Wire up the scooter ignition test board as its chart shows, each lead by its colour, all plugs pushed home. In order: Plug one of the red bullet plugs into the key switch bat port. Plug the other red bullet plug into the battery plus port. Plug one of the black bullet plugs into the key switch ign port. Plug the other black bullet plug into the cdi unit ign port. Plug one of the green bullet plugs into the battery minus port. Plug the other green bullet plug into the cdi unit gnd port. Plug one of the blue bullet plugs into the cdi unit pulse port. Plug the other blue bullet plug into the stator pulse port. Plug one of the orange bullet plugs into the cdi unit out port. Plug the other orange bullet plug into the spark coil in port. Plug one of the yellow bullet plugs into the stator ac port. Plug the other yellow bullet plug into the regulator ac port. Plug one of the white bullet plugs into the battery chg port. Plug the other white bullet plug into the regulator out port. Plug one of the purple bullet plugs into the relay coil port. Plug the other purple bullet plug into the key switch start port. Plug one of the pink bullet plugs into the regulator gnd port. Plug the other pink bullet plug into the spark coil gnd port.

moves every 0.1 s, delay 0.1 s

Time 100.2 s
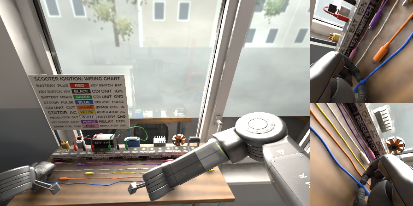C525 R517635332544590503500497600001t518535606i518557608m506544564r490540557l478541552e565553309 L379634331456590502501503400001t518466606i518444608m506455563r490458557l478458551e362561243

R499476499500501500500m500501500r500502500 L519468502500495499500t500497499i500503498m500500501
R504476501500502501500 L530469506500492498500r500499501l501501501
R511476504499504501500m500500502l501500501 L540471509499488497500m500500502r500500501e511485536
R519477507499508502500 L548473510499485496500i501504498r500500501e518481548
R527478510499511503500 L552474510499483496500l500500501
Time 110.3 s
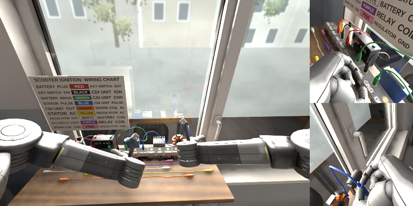C525 R539609367485560578598498521002t518534606i518557608m506545565r490542557l478541552e590559301 L459618356516566573598501478006t518468606i518438608m507456573r490461564l478460557e411552300

R469514506512507501500e449503517 L453490487484511505500l501501501
R479515508508504500500e459502511 L453489487484512505500r500499501l501501502
R490514509504502500500e473500506 L453490487484512506500l500501501e455490459
R497512509e485502503 L454489487485512507500l500500501e457500458
R501510507t500503499i501496498 L455490487485511508500e463506460
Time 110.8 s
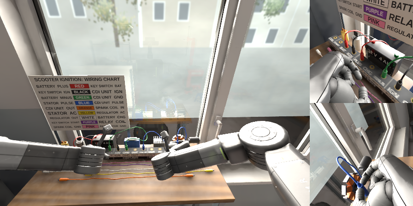C525 R526616372493544590599496510002t518534606i518557608m506545565r490542557l478541552e567560309 L434614348522586545590500457006t518468606i518438608m507456574r490460566l478461560e382542278

R502508504 L455490488485511509500e469506462
L455489488486511509500e474508464
L455490488486512509500e478508466
L456490488487511510500
R501499499 L460491489488511510500
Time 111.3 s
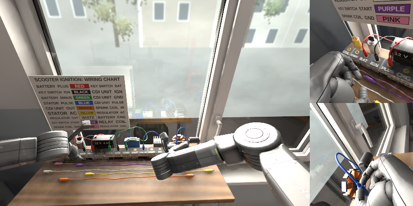C525 R526619373492544589599496510002t518534606i519557608m506545565r490542557l478541552e567561309 L413610342515596521581500442006t518468606i518438608m507456574r490459566l479460560e371545263

L469493491491508508500
L479495493494505505500
L490497496497503503500
hold
hold
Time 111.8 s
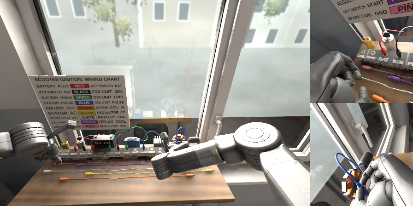C525 R526619373492544589599496510002t518534606i519557608m506545565r490542557l478541552e567561309 L398607338506600506573500431006t518468606i518438608m507456574r490459566l479460560e367546254

hold
hold
hold
R502499499
hold
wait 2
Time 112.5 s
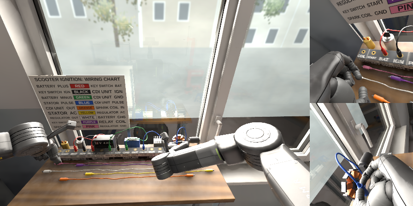C525 R527619373492544589599496510002t518534606i519557608m506545565r490542557l478541552e567561309 L398607338506600506573500431006t518468606i518438608m507456574r490459566l479460560e367546254

R501500499
R502502499501500500500
R502503498501500499500
R502503498
R501503499
R501504499
